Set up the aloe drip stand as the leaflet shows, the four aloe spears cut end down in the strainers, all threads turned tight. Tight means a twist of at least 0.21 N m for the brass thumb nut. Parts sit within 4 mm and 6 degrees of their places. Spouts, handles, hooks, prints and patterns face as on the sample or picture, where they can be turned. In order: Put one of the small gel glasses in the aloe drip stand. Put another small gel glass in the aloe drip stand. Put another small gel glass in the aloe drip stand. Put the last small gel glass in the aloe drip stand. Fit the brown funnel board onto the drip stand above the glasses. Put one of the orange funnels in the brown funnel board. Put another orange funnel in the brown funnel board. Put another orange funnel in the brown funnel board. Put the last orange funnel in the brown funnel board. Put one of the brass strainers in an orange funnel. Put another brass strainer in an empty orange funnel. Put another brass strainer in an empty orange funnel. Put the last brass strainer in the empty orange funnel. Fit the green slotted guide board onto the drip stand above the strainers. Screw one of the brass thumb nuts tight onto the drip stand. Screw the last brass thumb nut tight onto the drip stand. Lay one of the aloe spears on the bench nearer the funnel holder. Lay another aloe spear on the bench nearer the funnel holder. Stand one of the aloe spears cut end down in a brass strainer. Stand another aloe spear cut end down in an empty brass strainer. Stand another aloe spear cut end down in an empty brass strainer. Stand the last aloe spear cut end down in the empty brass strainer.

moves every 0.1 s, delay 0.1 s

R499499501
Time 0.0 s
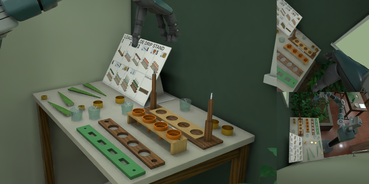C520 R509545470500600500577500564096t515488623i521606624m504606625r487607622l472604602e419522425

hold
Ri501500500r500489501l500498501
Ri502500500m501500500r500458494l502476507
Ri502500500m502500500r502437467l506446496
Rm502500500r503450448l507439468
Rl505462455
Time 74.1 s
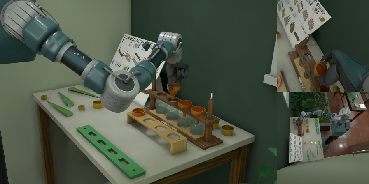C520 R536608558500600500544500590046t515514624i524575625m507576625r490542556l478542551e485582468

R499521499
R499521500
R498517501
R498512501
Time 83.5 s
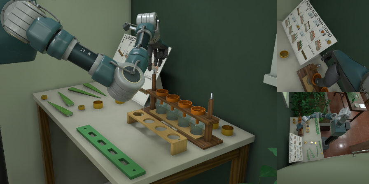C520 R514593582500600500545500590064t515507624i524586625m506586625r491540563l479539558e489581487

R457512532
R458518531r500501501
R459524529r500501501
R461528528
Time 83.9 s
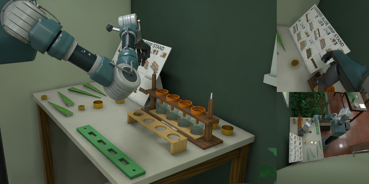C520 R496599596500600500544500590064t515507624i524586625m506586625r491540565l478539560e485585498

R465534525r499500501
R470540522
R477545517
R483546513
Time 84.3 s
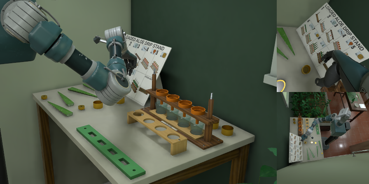C520 R482614607500600500544500590064t515507624i524586625m506586625r490540566l478539560e478593506

R489542507e488513498
R493535504e491510496
R497525501e493507496
R498516500e496504497
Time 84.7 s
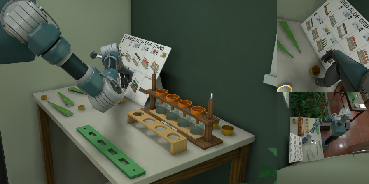C520 R479632610500600500544501590064t515507624i524586625m506586625r490540566l478539560e472599506

R499507500
hold
hold
R499503501t500503500i500497500m500497500
R499507502t500505500i500495500m500495500
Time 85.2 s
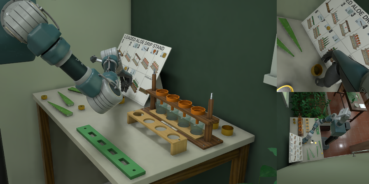C520 R479634609500600500544500590064t515507624i524586625m506586625r490540566l478539560e471600505

R499512502t500505500i500495500m500495500
R499514502t500505500i500495500m500495500
R499513501t500504500i500495500m500495500
R499508501t500504500i500495500m500495500
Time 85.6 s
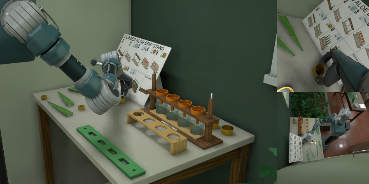C520 R479639610500600500544500590053t515512624i524580625m506581626r490540566l478539560e469601505

R499504500t500504500i500495500m500495500
Rt500504500i500495500m500495500
Rt500504500i500495500m501495500
Rt500504500i500495500m501494500
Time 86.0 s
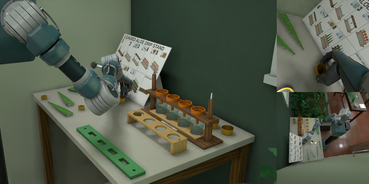C520 R479642610500600500544500590042t515517624i524574625m506574626r490540566l478539560e468602505

Rt500501500i500499500m500499500
Rt501506500i500499500m500498499
Rt501511498i499497499m499496498r500501497l501500498
Rt501513498i499495499m500494498r500500497
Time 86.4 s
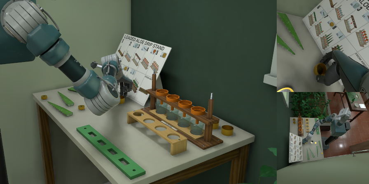C520 R479641610500600500544500590041t515516625i524572626m506572626r490540566l478539560e468602505

Rr500500497l501501497
Rt500512498i499493499m500492498r500500497l501501497
R499499500
R499494500r500500497l500500498
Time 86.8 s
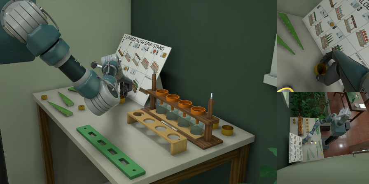C520 R479642610500600500544500590039t515518624i524572625m506572625r490540562l479540556e468602505

R499487500m500493498r500501497l500500498
R499477500
R500467500i500494499r500501498l500501498
R502456497
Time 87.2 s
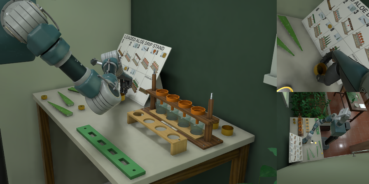C520 R479636610500600500544500590038t515518624i523571626m506572625r490541559l479540554e470601506

R505450494
R509448490t501513498r500501498l500501498e519481501
R512448487e521479499
R517452481e520480493
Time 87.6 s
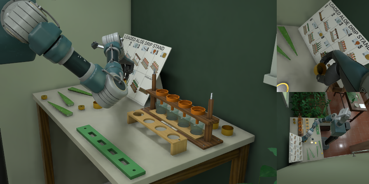C520 R481616607500600500544500590038t515518624i524571626m506572625r490541557l478541552e476595507

R522457476
R527464471
R531472467
R534481463
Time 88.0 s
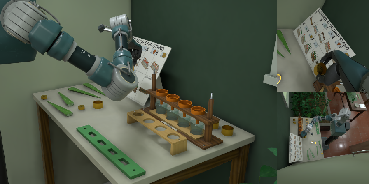C520 R491597597500600500544500590038t515518624i524571626m506572625r490542556l478542551e484587501

R535488461
R536494461
R536499461
R536504461
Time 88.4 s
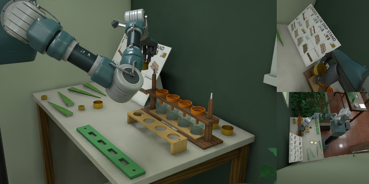C520 R507591580500600500544500590038t515518624i524571626m506572625r490542556l478542551e488583486

R536507461
R536509461
R536509461
R536509461
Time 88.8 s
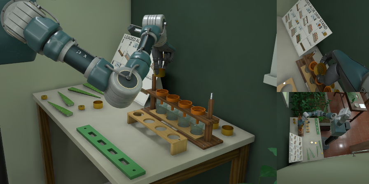C520 R524594562500600500544500590038t515518624i524571626m506572625r490542556l478542551e487580471

R535509461
R535509461
R536508461
R535509461t502513498r500501500
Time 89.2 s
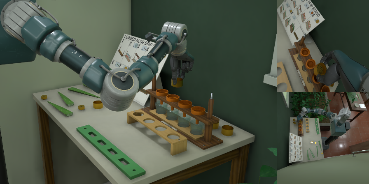C520 R540598545500600500544500590038t515518624i524571626m506572625r490542556l478542551e485578461

R533511463
R525517472
R516521482
R507520492
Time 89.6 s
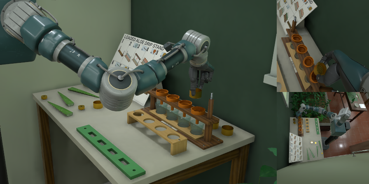C520 R555604529500600500544500590038t515518624i524571626m506572625r490543556l478542551e484576457

R502514498
R499507500
hold
hold
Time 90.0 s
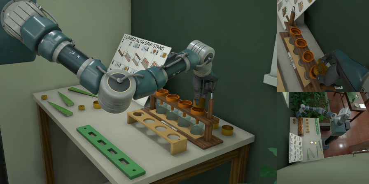C520 R557611527500600500544500590038t516518624i524571626m506572625r490543556l478542551e483578457

hold
hold
hold
R498498501
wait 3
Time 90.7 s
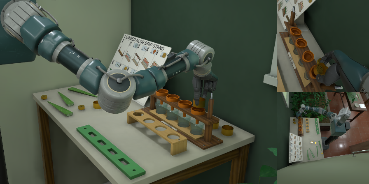C520 R557610527500600500545500590038t516518624i524571626m506572625r490543556l478542551e483578457

R497502499
R496505497
R496509497
R498510499
R498510501
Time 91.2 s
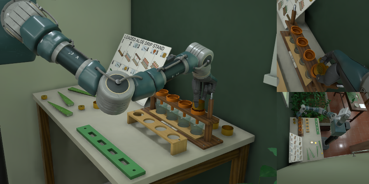C520 R556613526500600500545500590038t516518624i524571626m506572625r490543556l478542551e482579456

R498507501
R499503501
hold
hold
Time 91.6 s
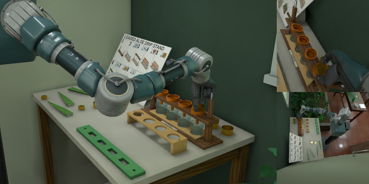C520 R556616526500600500545500590038t516518624i524571626m506572625r490543556l478542551e482580456

hold
R498499500t500506499i499497499m500497499
R498498500t499500500i500499500m500499500
Rt500499500i500501500m500501500
R499497501t500499500i500502500m500502500
R499493501t500499500i500503500m500503500
R499487501t500498500i500503500m500503500
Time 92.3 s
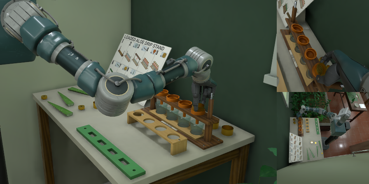C520 R556616526500600500545500590042t515516624i524573626m506574626r490543556l478542551e482580456

R500478502500503500500t500493500i500510500m500509500r500500503l500499503
R502473504500506500500t500490500i500512500m500511500r500499504
R506477508500511500500t500494500r500498507l501498506
R509487511500516500500l501499504
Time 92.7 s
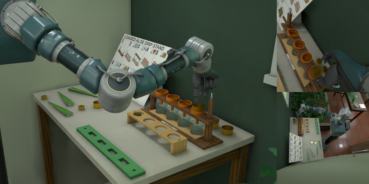C520 R557606527500600500550500586061t515508625i524584626m506584626r490542559l478541553e483577457

R511496513500518500500r499500503l500500503
R511502512500519500500r500500502l500500502
R511503512500519499500r500500502
R511503512500519499500l501499502
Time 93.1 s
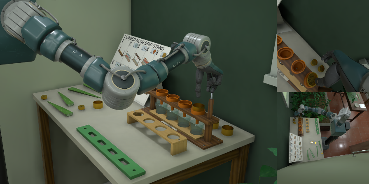C520 R563605532499600500572500569064t515507624i524586626m506586626r490541564l478540558e486577462

R511503513500518499500r500500502
R511504513500518500500r500499501
R511506513499519500500
R510510513499519499500
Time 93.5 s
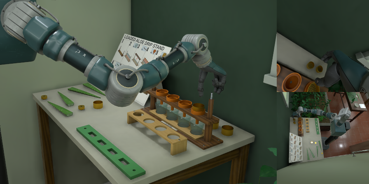C520 R568607538499600501588500547064t515507624i524586626m506586626r490540566l479539559e488578470

R510514513500519499500
R511520512500519499500
R510531511500517499500
R509540510500515499500
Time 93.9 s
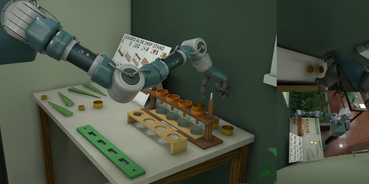C520 R574615543500600500598500520064t515507624i524586626m506586626r490540566l479539559e489580481

R505540507499511500500e498504521
R502535504499506500500
R500524500
R498516500
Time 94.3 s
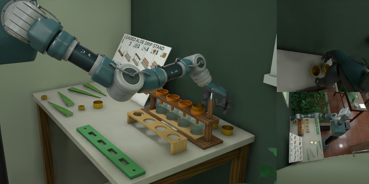C520 R576632546499600500600501506064t515507624i524586626m506586626r490540566l479539559e488583489

R498507500
hold
hold
hold
R499502500t500505500i499496500m500495500
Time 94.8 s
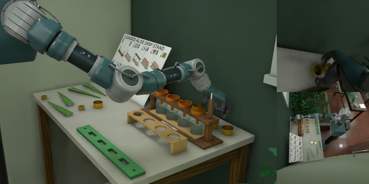C520 R576635546500600500600500506064t515507624i524586626m506586626r490540566l479539559e487584490

R499506500
R499511501i500495500m500495500
R499514501t500504500i500495500m500494500
R499512501t500504500i500495500m500494500
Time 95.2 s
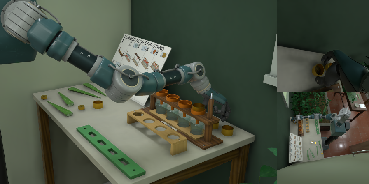C520 R577638546500600500600500506055t515512624i524582626m506581626r490540566l479539559e487584491

R498508501t500504500i500495500m500494500
R498503500t500504500i500495500m500494500
Rt500504500i500495500m500494500
R499499500t500504500i500494500m500494500
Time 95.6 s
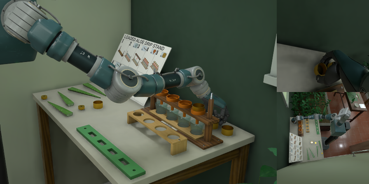C520 R577642546500600500600500506043t515516625i524575626m506573626r490540566l479539559e486585493

Rt500499500i500494500m500500499
Ri500494500
Rt500503500i500499500m500497499
Rt500509499i500498499m500495499r500500499l500500499
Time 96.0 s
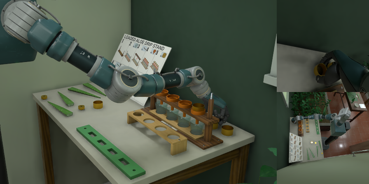C520 R577642546500600500600500506041t515515625i524570626m506572625r490540566l479539559e486585493

Rt501512498i499497499m500494499r500500497l500500497
Rl501500497
Ri499496499m500494499r500500497
R498498500t500510499i500495499r500500497l501501497
R498494500
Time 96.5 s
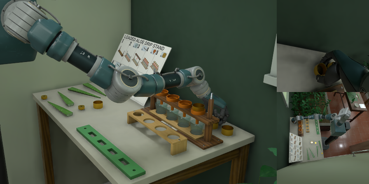C520 R577642546500600500600500506039t516517624i523570626m506571625r490540563l479539557e486585493

R498488500r500500497l500500498
R498479500t500511499r500500497l500500498
R497471500500499500500m500493498
R492462500500496500500r500501498l500501498
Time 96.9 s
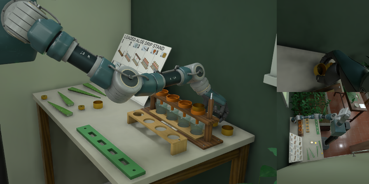C520 R576637546500600500600500506039t515517624i524570625m506571626r490540559l479539554e486585491

R486457499500494500500
R478457498500490500500t501512498i499495499l500501499
R471461498500486500500t501513498r499501499l500501499
R466470497500484500500e497497469
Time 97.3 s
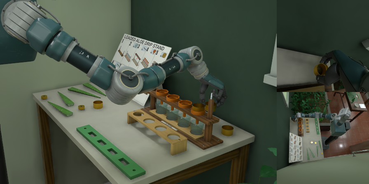C520 R571620545500600500599500515039t515517625i524570625m507571626r491541557l479540552e487583483

R465480497500483501500m500492498r500501499l500501499
R465488497500483501500r500502499
R466493497500484501500
R471496497500486501500
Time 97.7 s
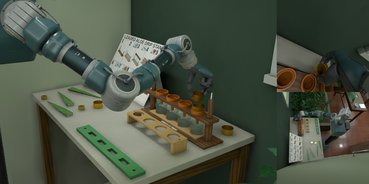C520 R557610544501600500592499539038t516517625i524570625m507571626r490542556l478542551e485583470

R477498498500489501500
R485503499500492501500
R492506500500496500500
R496504501
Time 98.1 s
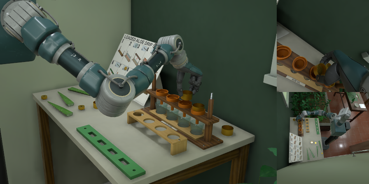C520 R547610542500600500584500554038t516517625i524570625m507571626r490543556l478542551e482583463

hold
hold
R498500500
R498500500498500499500
R498501500497500497500
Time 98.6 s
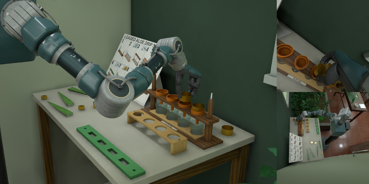C520 R546611542500600500584500555038t516517625i524570625m507571626r490543556l478542551e481584462

R497502500498500497500
R497507500499500498500
R499511500499500499500
R499511500
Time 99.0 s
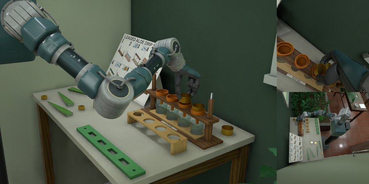C520 R546612542503600497584499555038t516517625i524570625m507571626r490543556l478542551e481584462

R499508501
hold
hold
R498501500
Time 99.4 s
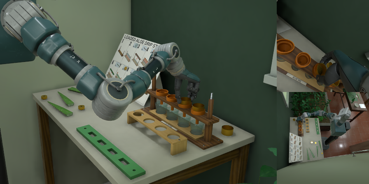C520 R546616542504600496584499555038t516517625i524570625m507571626r490543556l478542551e480585462

hold
Rt500510499i499496500m499494498
R498500500t500503500i500499500m500498500
Rt500499500i500501500m500501500
Rt500499500
R499499501t500498500i500502500m500502500
R499494501t500498500i500503500m500502500
R499489500t500495500i500507500m500507500r500499501l500499501
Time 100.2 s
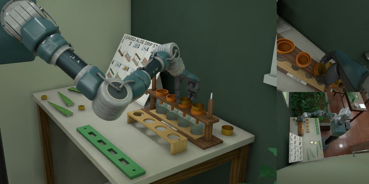C520 R546616542504600496584499555042t516515625i524571626m506572626r490543556l478542551e480586462

R504483499500502500500t500491500i500512500m500512500r500499502l501497503
R510481498500506500500i500512500m500512500r500498506l500499504
R518487496501511500500t500497499m500507499r500499504l500499503
R525494494501514500500r500498504l501500505
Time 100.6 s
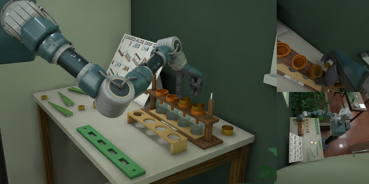C520 R549610541503600496586499551061t515507625i524583626m506584626r490541559l478540553e482583463

R529498493501516500500t500501500r500498503l501499504
R530498493501517500500r500499503l501500504
R530498493501518500500r500500502l500500502
R530498493501518500500
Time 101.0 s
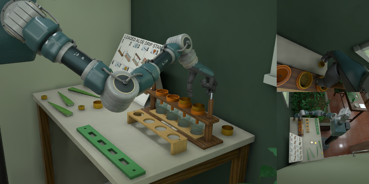C520 R561609538502600497595499530064t515507624i524586626m507586625r490539564l479539558e485582470

R530501492501517500500r500501501
R529506492500517499500r500501501
R529514492500517499500r500501501
R529522493501517500500
